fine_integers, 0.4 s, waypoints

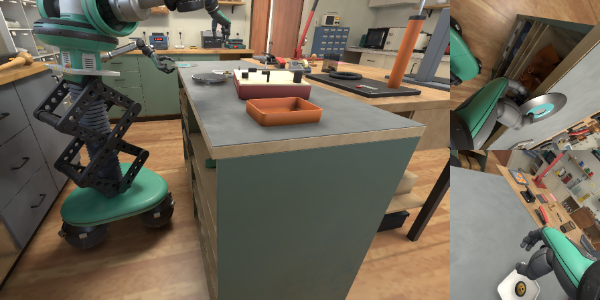R 536 -338 1016, -1 1 -100, 98 -20 -1, 35, tips 15 22 124, 24 72 125, 6 72 125, -10 40 66, -21 39 59. L 559 62 862, 50 -86 -6, 4 -5 100, 35, tips 15 -22 124, 24 -72 125, 6 -72 125, -10 -41 66, -21 -39 59. Base. Camera -493 -1108 1057, 72 51 -47, 58 -81 1
53554,-33753,101588,-24248,-19795,-19,3481,1505,2191,12440,2396,7159,12500,606,7184,12509,-971,4015,6603,-2149,3945,5943,55914,6182,86159,15869,4320,3946,3477,1525,-2204,12406,2380,-7181,12526,620,-7181,12528,-1024,-4069,6617,-2127,-3942,5916,0,0,0

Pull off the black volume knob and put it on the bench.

53542,-33740,101601,-24250,-19796,-18,3404,1526,2218,12450,2393,7088,12504,589,7134,12513,-974,4004,6556,-2126,3939,5879,53635,10071,86675,16088,4242,3784,3448,1539,-2184,12408,2376,-7123,12525,615,-7151,12536,-1028,-4070,6634,-2157,-3943,5847,-2,-3,2
